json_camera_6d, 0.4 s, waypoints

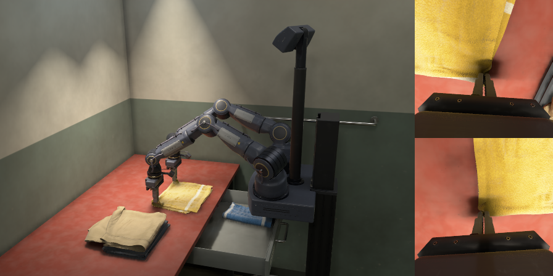R -180 223 2228, 1 95 32, -28 31 -91, 3. L -252 303 1993, 2 95 32, -28 31 -91, 4. Base. Camera 1768, -2 -95 -32
{"right": {"position": [-0.180, 0.223, 2.228], "rotation": [0.959, 0.078, -0.272, -0.283, 0.306, -0.909], "gripper": 0.003}, "left": {"position": [-0.252, 0.303, 1.993], "rotation": [0.959, 0.075, -0.272, -0.282, 0.308, -0.909], "gripper": 0.004}, "base": [0.000, 0.000, 0.000]}

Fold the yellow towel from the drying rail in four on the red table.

{"right": {"position": [-0.176, 0.220, 2.240], "rotation": [0.959, 0.076, -0.274, -0.284, 0.309, -0.908], "gripper": 0.032}, "left": {"position": [-0.256, 0.307, 1.982], "rotation": [0.959, 0.074, -0.273, -0.282, 0.308, -0.909], "gripper": 0.034}, "base": [0.000, 0.000, 0.000]}
